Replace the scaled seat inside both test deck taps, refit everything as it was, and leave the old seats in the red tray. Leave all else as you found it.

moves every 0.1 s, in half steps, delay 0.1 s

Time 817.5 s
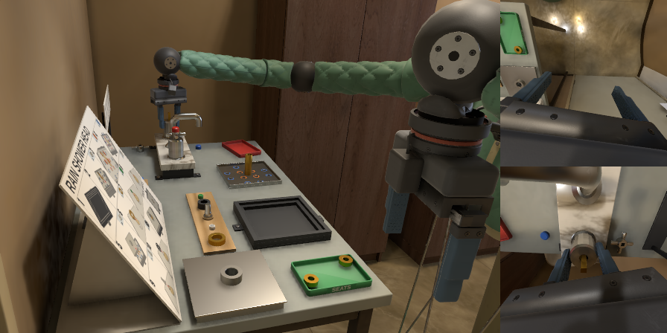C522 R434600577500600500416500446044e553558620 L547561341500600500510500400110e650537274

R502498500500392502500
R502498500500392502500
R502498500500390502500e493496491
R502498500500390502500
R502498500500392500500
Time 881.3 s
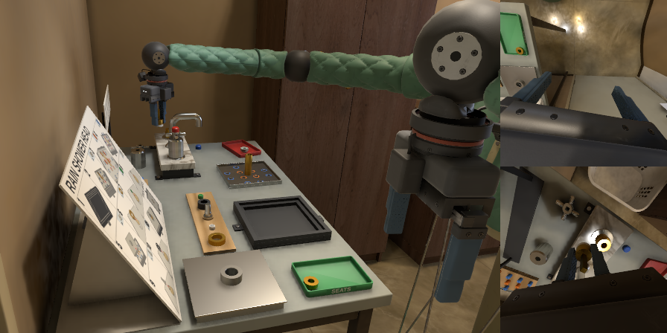C522 R428595571500600500549500587026e546548614 L547561341500600500510500400110e651536274

R532502530
R519506517
R509508509
R504508502
hold
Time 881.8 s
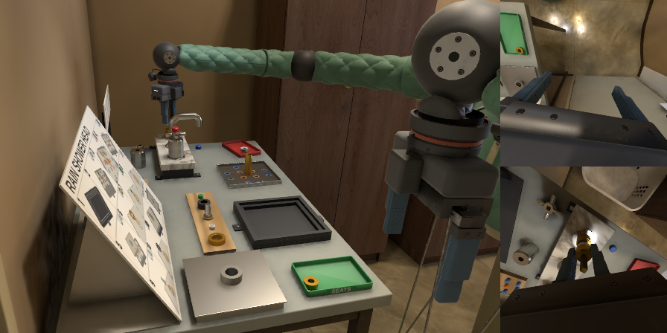C522 R434596577500600500549500587026e553549621 L547562341500600500510500400110e651536274

R502498500
hold
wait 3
R502498498
hold
hold
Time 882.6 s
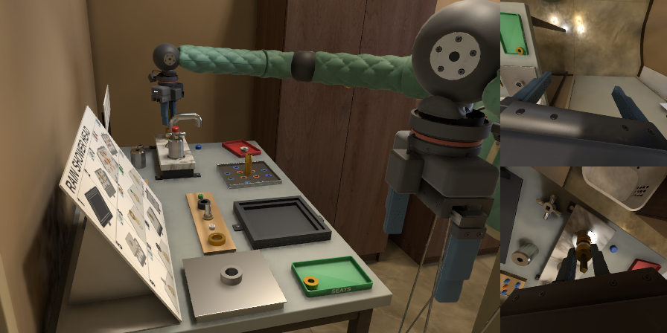C522 R434597577500600500549500587026e553549621 L547562341500600500510500400110e651536274

R502496500
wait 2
R502500502
R502504502500502502500
R504506500
R504506500
R502508502
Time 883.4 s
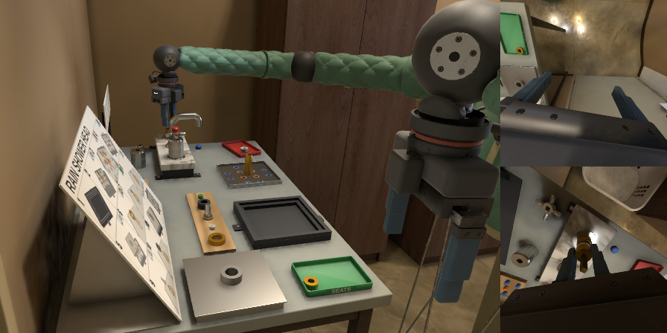C522 R434598577500600500550500587026e553550621 L547562341500600500510500400110e651536274

R502512502
R502510500
R502508500
R502508500
hold
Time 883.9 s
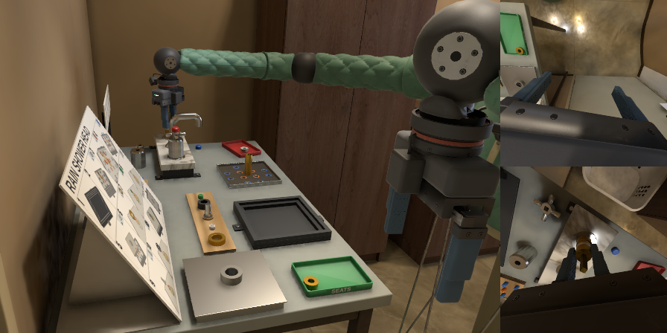C522 R434600577500600500550500587026e553550621 L547562340500600500510500400110e651536274

hold
R502510500500500500518
hold
hold
hold
R504486502
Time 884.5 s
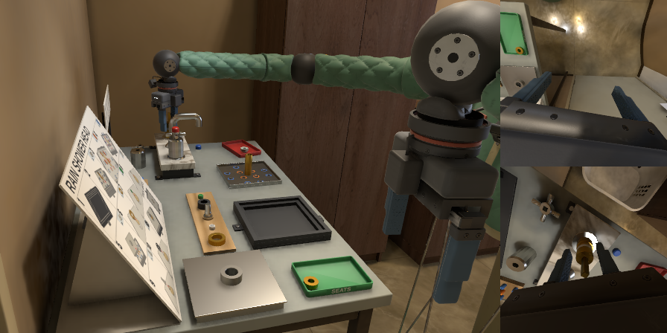C522 R434602577500600500550500587044e553551621 L547562341500600500510500400110e651536274

R504474502
R504462500
R502454500e487484487
R502446500e487478487
R502438500e483476485
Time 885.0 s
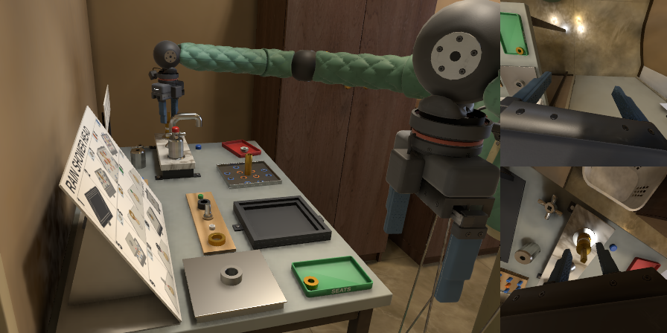C522 R434594577500600500550500587044e553548621 L547562341500600500510500400110e651536274

R500436496498506500516
R497438490500518500500
R491442477500526500500
R484448463500528500500
R477460450500530500500
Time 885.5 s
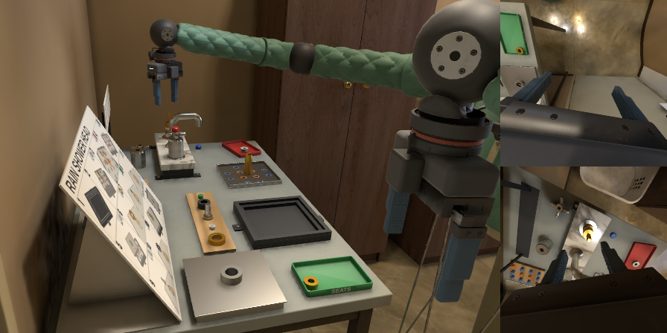C522 R433579574500600500559500580060e551542619 L547561341500600500510500400110e651536274

R472474438500528500500
R470490432500528500500e448496434
R469508428500530500500e451502431
R468532432500530500500e454512433
R468556432500528500500e453524429
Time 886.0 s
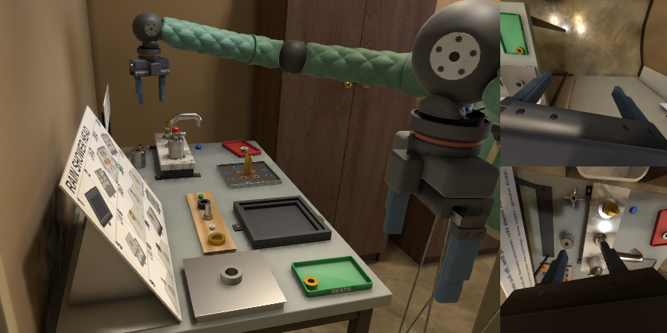C522 R425574557500600500580500560060e540540606 L547562340500600500510500400110e651536274

R470572436500528500500
R477586448500528502500
R484586463500528502500
R491576479500528500500
R497558488500522502500e484530469
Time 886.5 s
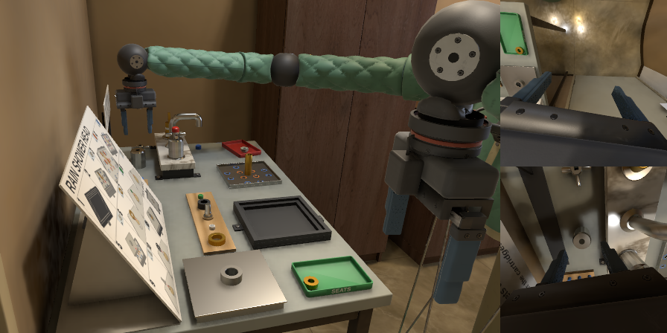C522 R417597540500600500594500534060e533549593 L547562340500600500510500400110e651536274

R502540496500510502500e493518482
R502520502
hold
R502500502
hold
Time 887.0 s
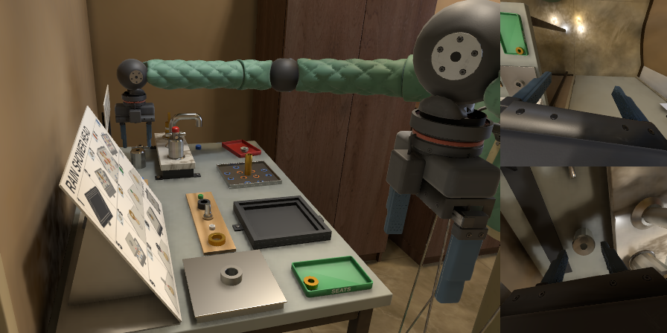C522 R417605539500600500596500527060e533553592 L547562340500600500510500400110e651536274

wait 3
R504496504
hold
R502498504
hold
hold
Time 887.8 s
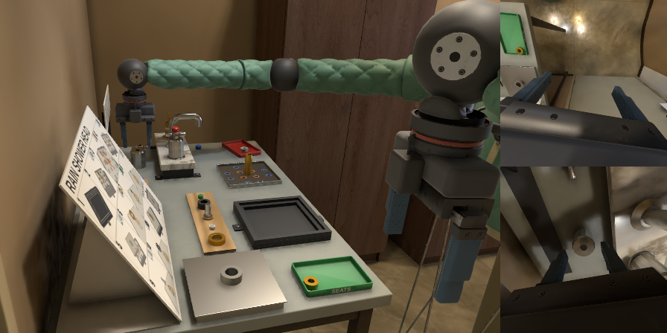C522 R417605539500600500596500527060e533553592 L547562340500600500510500400110e651536274

R502504502
R502514502
R502528502
R502536502
R502528502
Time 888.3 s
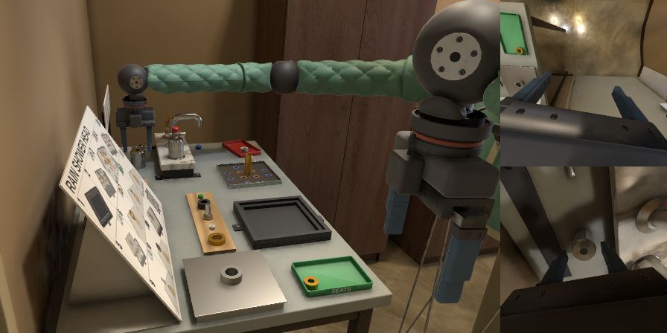C522 R416610539500600500596500527060e533555592 L547562340500600500510500400110e651536274

R502514502498502500460
R504506502498500500460
R504500502500500500460
R502498502500500500490
R502496502500500500490
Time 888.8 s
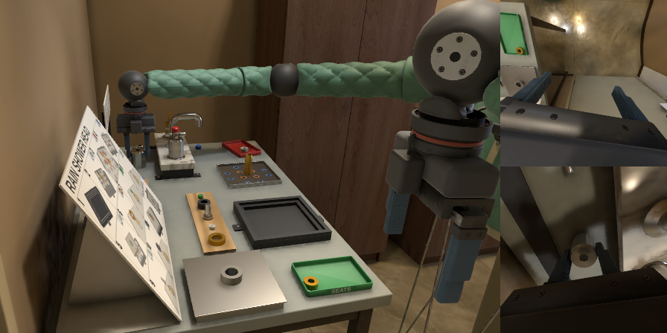C522 R417614539500600500596500527044e533557592 L547562340500600500510500400110e651536274

R502484502500500500490
R502470502
R502450502
R504432502500496500500
R507418511500474500500e493464491
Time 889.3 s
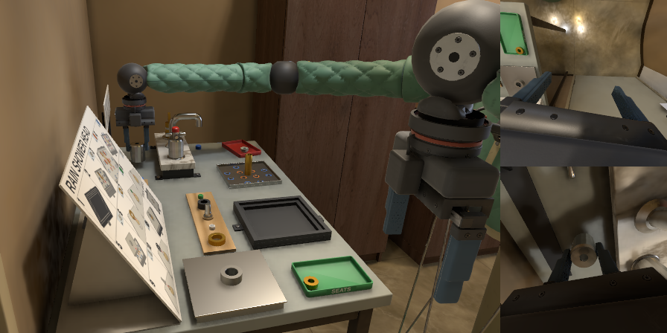C522 R416606540500600500596500527044e533555592 L547562340500600500510500400110e651536274

R512414523500450500500e500462502
R521418542500440500500e509466517
R530422558500436500500e516470529
R537432577498436500500e525476542
R544442587498436500500e531478550
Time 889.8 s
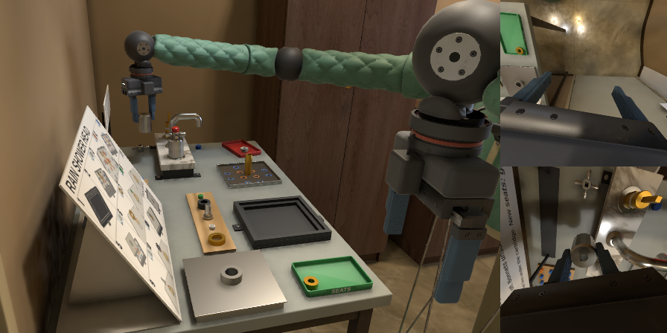C522 R421585550500600500572500570044e537544600 L547562341500600500510500400110e651536274

R546452591500438500500
R544460587500438500500
R537470577500438500500
R530486562500438498500
R521500542500438498500e509500511
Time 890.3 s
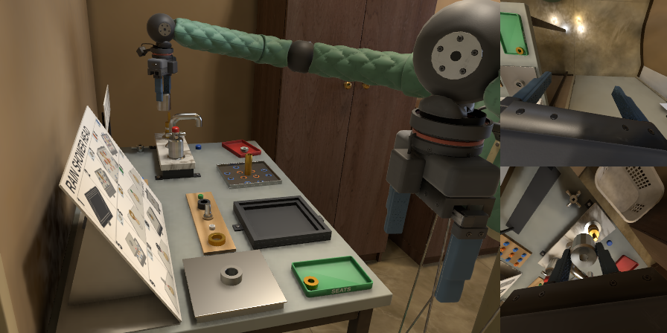C522 R432575572500600500520500598044e549540617 L547561341500600500510500400110e651537274

R514512525500440500500e506504506
R509524511500462500500e498510498
R504534504
R502538500
R502536500
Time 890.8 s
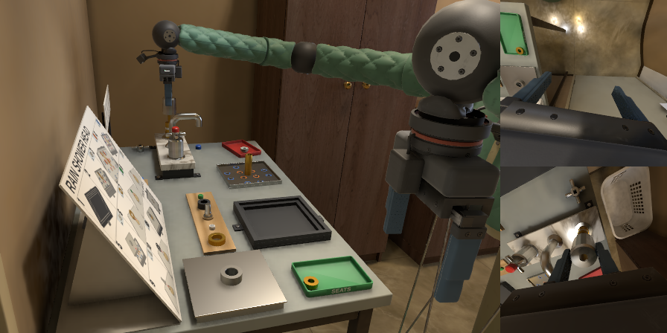C522 R434581577501600500485500599044e552541621 L547562341500600500510500400110e651536274

R502528500
R502520500500500502500
hold
hold
hold
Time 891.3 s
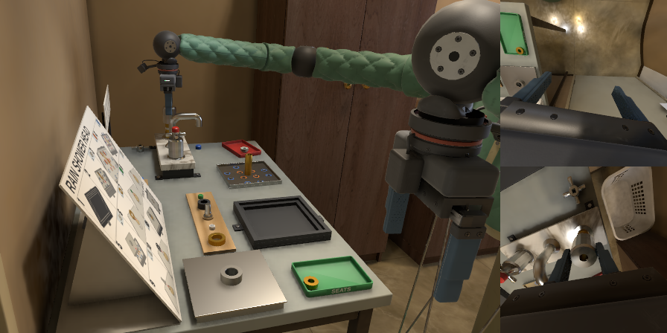C522 R434588577500600500485500599044e553545622 L547562341500600500510500400110e651536274

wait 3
R502498500
hold
hold
R502496500
hold
hold
R502500500
R502506500
R502514500
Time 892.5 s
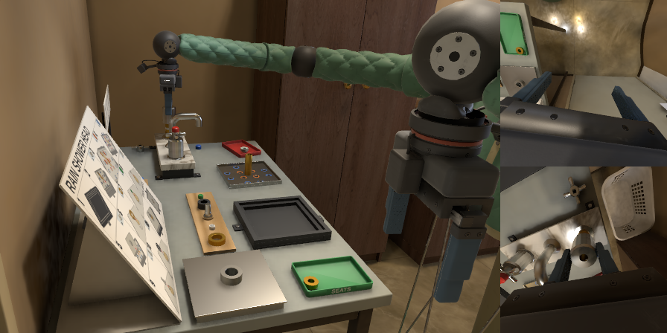C522 R434588577500600500485500599044e553545621 L547562341500600500510500400110e651536274

R502522500
R502522500
R502522502
R504526502
R504530500
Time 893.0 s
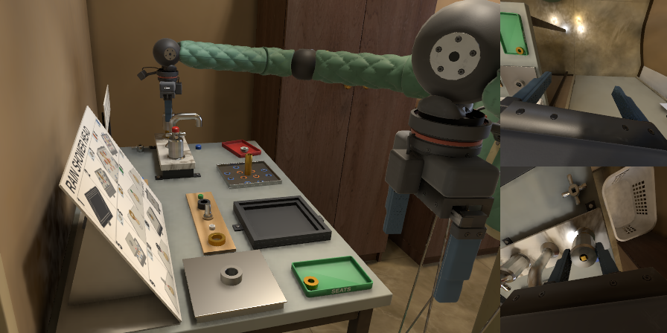C522 R434594577500600500485500599044e553548621 L547562341500600500510500400110e651536274

R502522500
R502510500e487502487
R502504500
hold
hold
